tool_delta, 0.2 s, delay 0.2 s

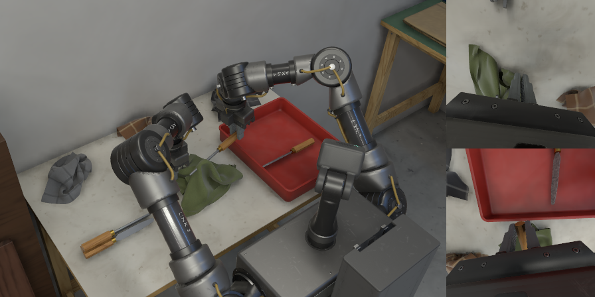R 78 1107 1228, 10 99 11, 73 0 -69, 19. L -108 1157 1095, 0 100 1, -60 -1 80, 4. Base. Camera 1212, 2 69 72, 100 -3 0

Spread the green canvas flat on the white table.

R500500500500500500490 L527483494500500500501 B500500500
